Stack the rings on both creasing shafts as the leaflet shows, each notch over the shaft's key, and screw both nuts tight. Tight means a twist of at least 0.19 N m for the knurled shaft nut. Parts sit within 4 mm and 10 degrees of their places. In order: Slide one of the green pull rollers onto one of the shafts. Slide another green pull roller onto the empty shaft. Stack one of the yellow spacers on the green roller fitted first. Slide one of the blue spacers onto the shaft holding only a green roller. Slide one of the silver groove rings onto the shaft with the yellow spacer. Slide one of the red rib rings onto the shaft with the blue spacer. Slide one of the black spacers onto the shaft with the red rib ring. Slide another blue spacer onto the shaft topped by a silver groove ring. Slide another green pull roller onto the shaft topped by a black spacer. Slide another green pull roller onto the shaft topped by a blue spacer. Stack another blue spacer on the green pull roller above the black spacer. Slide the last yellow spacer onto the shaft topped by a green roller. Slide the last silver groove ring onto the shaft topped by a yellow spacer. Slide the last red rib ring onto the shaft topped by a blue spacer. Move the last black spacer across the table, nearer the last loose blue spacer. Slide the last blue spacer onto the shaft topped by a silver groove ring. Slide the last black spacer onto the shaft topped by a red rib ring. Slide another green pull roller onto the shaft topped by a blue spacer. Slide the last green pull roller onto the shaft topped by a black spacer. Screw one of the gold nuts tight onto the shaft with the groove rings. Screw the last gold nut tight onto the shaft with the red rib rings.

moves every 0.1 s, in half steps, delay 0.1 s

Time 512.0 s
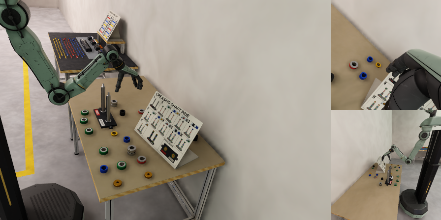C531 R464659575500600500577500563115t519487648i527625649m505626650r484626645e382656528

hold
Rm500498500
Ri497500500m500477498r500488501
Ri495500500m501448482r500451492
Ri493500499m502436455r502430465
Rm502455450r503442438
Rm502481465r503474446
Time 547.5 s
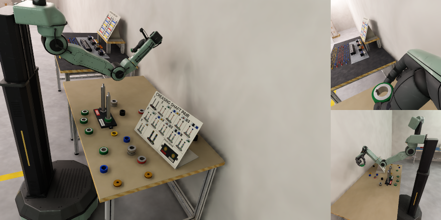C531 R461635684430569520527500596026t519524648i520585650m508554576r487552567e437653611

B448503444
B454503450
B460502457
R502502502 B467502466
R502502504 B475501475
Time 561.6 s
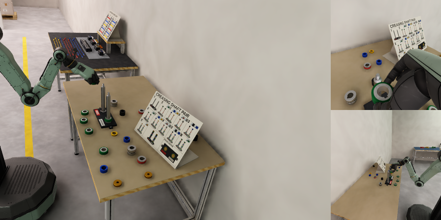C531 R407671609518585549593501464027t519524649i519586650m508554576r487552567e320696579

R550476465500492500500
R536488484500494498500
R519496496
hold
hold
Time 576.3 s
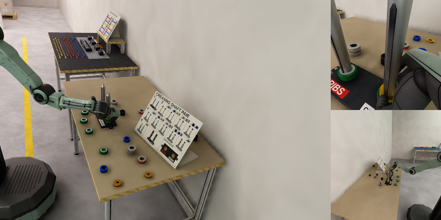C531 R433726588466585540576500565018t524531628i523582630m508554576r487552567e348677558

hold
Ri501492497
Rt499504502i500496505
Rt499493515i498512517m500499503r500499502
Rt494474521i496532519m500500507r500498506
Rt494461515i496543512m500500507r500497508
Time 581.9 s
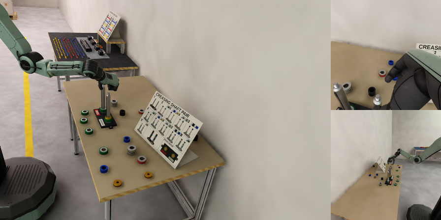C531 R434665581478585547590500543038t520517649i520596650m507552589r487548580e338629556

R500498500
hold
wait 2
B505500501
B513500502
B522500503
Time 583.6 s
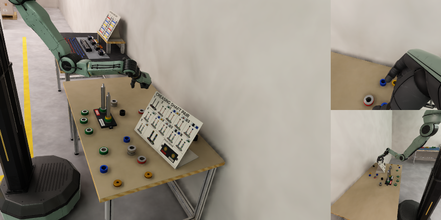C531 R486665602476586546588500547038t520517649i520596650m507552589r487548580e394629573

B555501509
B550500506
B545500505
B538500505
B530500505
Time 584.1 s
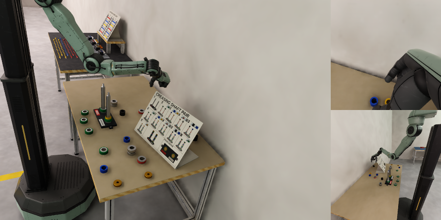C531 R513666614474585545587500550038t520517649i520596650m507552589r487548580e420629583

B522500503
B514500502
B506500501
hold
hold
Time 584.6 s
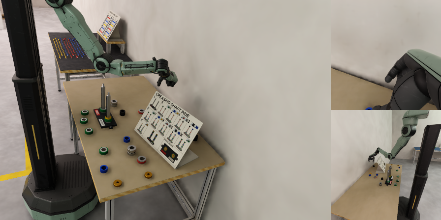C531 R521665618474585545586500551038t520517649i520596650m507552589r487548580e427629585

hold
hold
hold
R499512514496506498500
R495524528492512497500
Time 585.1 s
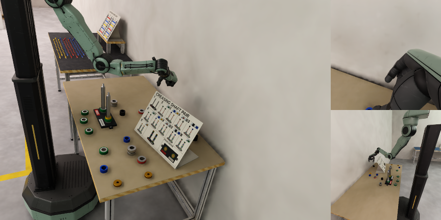C531 R520666618475586545587500550038t520517649i520596650m507552589r487548580e425630586

R491534551490516497500
R491542569490520495500
R489552581492524495500
R491554586492526495500
R489558585494528497500
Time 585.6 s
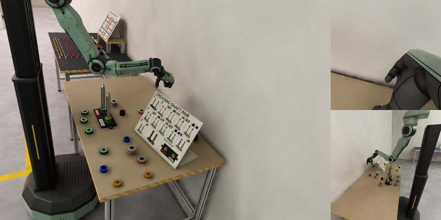C531 R519677635485590541594501533038t520517649i520596650m507552589r487548580e413638596

R489562581496530498500
R489572565498532498500
R489578543500534498500
R492580497504534498500
R495578453508530499500
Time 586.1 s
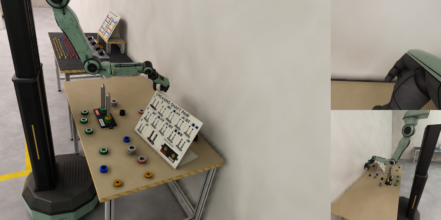C531 R517696652498591542600500504038t520517649i520596650m507552589r487548580e403642602

R498570423512524499500
R499560413512518499500
R502556422510512497500
R502552442508508497500
R503542468504506498500
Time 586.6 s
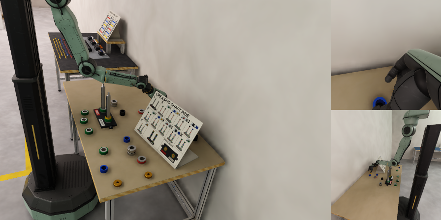C531 R517714632507586551599500487038t520517649i520596650m507552589r487548580e400644596

R503532490
R500516500
hold
R500500500
hold
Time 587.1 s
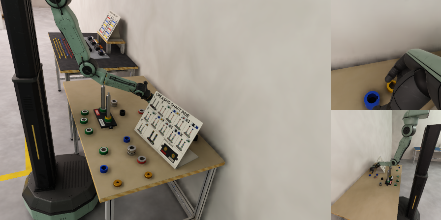C531 R517719630508585552599500485038t520517649i520596650m507552589r487548580e402643596

R502502502t500501500i500498500
R503516510t500505500i500495500
R502532520
R503542526i500495500
R503544526t500504500i500495500
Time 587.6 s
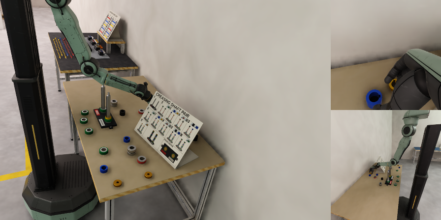C531 R518724633508585552599500485032t520521649i520592650m507552589r487548580e406641597

R504536523t499503500i499495500
R503526514t500504500i500495500
R501512506t500504500i500495500
R500502502t500504500i500495500
Rt499504500i500495500
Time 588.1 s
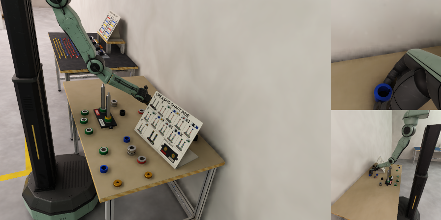C531 R519731637508585552599500485023t520526649i520585650m508552589r487548580e412639599

Rt499504500i500494500
Rt500501500i500498500
Rt501507498i501492498m500500499r500500498
Rt501515497i502485496m501500496r500500496
Rt502519495i503481494
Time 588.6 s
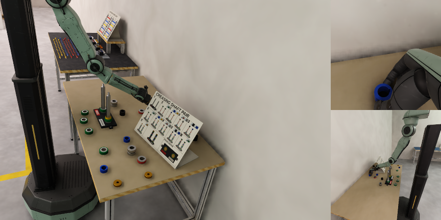C531 R519731637508585552599500485020t520528649i520581650m508552589r487549579e412639599

R500498500i503482495m500500496r500500496
R500480502t502520495i503482495m500500496r500500497
R498460502t501517496i502484496m500500496r500500497
R489448505500504502500t501511498i501490498m500500496r500501497
R481446508498508502500t501513497i501488497m500500496r500501497
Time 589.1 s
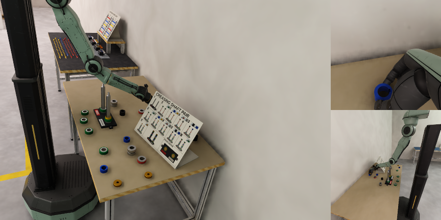C531 R518726638508585551599500484019t520529648i520581650m508552582r487549573e405642599

R473444511498512500500t501516497i502485496m500500496r500501497
R464442518496516500500t502518496i503483495r500501497
R458442522496518502500t502520496i503481495m500501498
R451440525496520504500r500501498
R443436528494524503500m500501499r500502498
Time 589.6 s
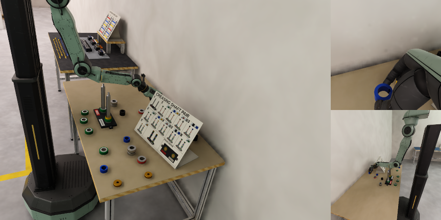C531 R509710642514587547595500470019t520529649i520581650m508553577r487550569e387647599

R438432532494528503500t502519495m500501499
R434428535494532503500
R430426539496538504500
R429424541498542502500
R429426541500546502500
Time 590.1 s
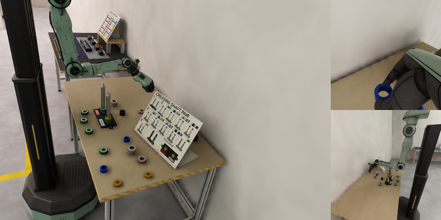C531 R491690650526590536581500441019t520529649i520581650m508554576r487552567e376649600

R427428545502550500500
R427430547504552496500
R431436545505550494500
R438446540505544494500
R452462531504532496500
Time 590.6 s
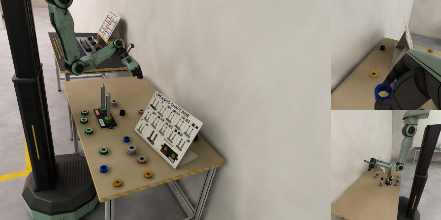C531 R472670660545586522544500410019t520529649i520581650m508554576r487552567e379647610

R469476523502522498500
R485488512500512500500
R495496506
Rt502514497i502485496
Rt501508498i501491498
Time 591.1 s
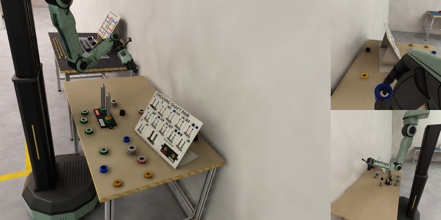C531 R466665664550585516530500405019t520529649i520581650m508554576r487552567e380646615

hold
B496500498
B488500494
B479500488
B469500483
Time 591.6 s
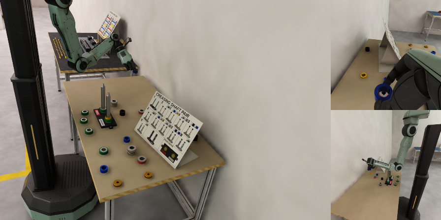C531 R465665662550585516530500405020t520528648i520581650m508554576r487552567e376646613

B460501478
B454501474
B449501472
R500500500 B444502470
B442502468
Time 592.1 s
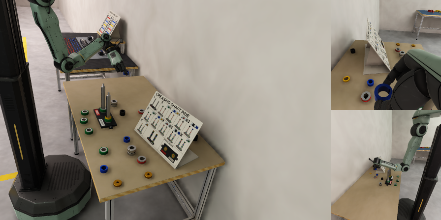C531 R447665645551585511521500402020t520528648i520581650m508554576r487552567e353646603

B441502469
B442502470
R500500500 B444501471
B449501474
B455501475
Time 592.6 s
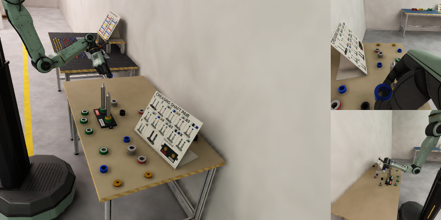C531 R421665625552585505509500400020t520528648i520581650m508554576r487552567e324646596

B462501479
B470501484
R502502502 B479500490
R504502502 B489500495
hold
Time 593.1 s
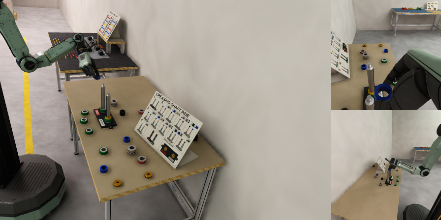C531 R406665616553585502503500400020t520528648i520581650m508554576r487552567e310646593

hold
hold
hold
hold
hold
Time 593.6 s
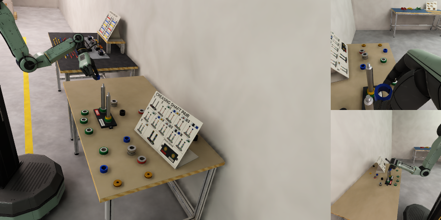C531 R407665616552585501502500400020t520528648i520581650m508554576r487552567e310646593

hold
hold
R524510499500502500500
R544522499500504500500
R548528499t502510498
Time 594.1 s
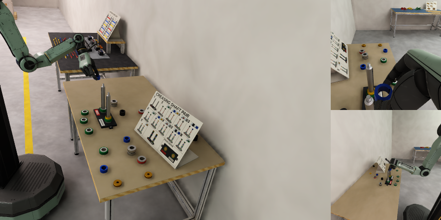C531 R411667616552585501501500400020t520528648i520581650m508554576r487552567e314645595

R540530500500502500500t502512498i502489498
R524528501500502500500t502514497i502487497
R508526501t501516497i502485496
R500522500t501514497i502486496
R498522498t501511498i502488497
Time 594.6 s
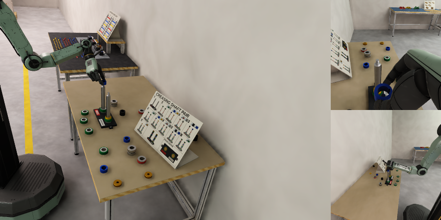C531 R418675616552585500500500400020t520529648i520581650m508554576r487552567e317644596

R500522500t501509498i501492498
R502520500
R500520500
R498520500i501491498
R498526500
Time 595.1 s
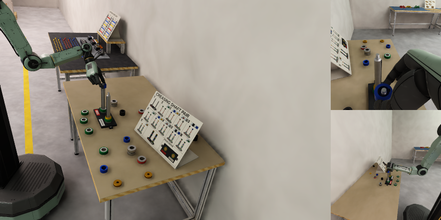C531 R418680616552585500500500400020t520529648i520582650m508554576r487552567e316645596

R500534500
R500550500
R500564500
R500576500i501490498
R500584500t501512498i502488497
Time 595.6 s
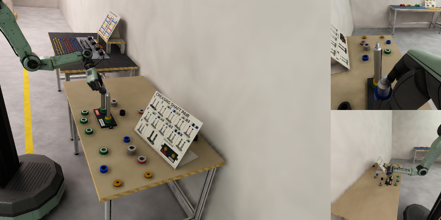C531 R418694616552585500499500400020t520529648i520582650m508554576r487552567e316645596

R500588500t501514498i502486497
R498588500t501516497i502484496
R498576500t501518496i502483496
R500558500t502520495i503481495
R500536500
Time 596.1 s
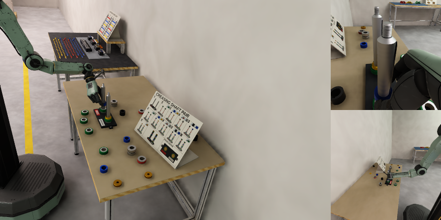C531 R418717616552585500499500400019t520529649i520581650m508554576r487552567e320643598

R500518500t502519495
R498506500
Rt501513497i502486497
Rt501511498i502488498
Rt500508498i501491498
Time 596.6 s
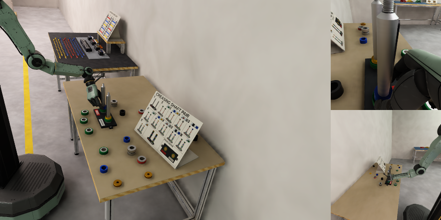C531 R418721616552585500500500400020t520528649i520581650m508554576r487552567e321643599

Rt501506499i501493499
Rt500502500i500498500
R502500500t500501500i500501500
Rt500500499
Rt500500499i500501500
Rt500499500
Rt500497500i499503499
Rt500493500i499508499m500499504r500498504
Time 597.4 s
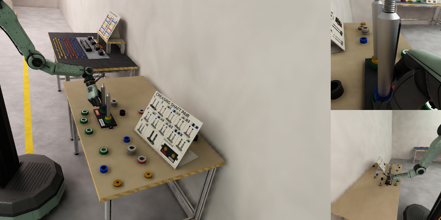C531 R418721616552585500500500400024t520526648i520584650m508554576r487552567e321642599

Rt500491500i500510499m500498508r500498506
Rt500490500i500511500m500498509r500499506
R498500498t499490500i500510500m500500507r500499507
Rt500494500m500500506r500499506
Rr500498505
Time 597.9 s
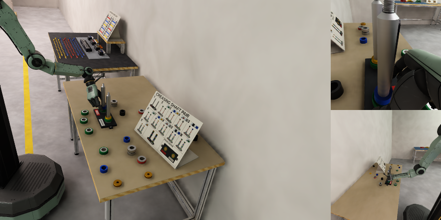C531 R418721616552585500500500400044t519512648i519600650m508552587r487549577e320643599

hold
hold
R484492500
R464484502
R446476512500496500500
R443470528500490500500
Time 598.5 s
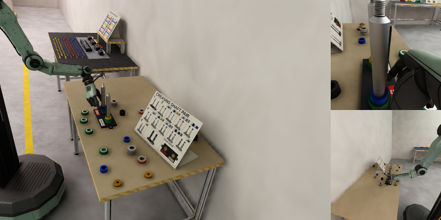C531 R413719616552585500500500400045t520512648i519600650m508552589r487548579e314645595

R460476558500484500500
R483484585500482500500
R498490598500484502500
R508494599500488504500
R521490587500484504500
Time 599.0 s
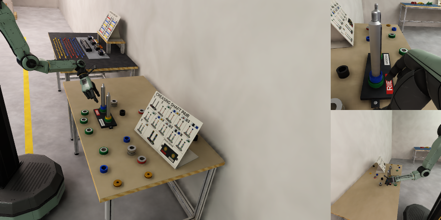C531 R405713636551586507514500401045t520512648i519600650m508552589r487548579e314643603

R533484566502476504500
R546484523502470502500
R556488484502468498500
R558502466502470496500
R554516465502476496500
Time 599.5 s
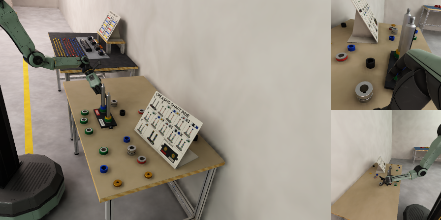C531 R417710646547586519537500407045t520512648i519601650m508552589r487548579e316643602

R538522480502486496500
R523522494500494498500
R510514499
hold
hold
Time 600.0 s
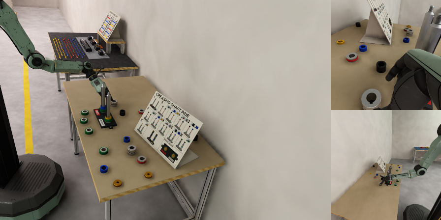C531 R425715643546586524546500411045t520512648i519601650m508552589r487548579e319643601

hold
R510516505t499503500i500497500
R519532510502500498500t499507500i500494500
R525542513
R525544513t500505500i500495500
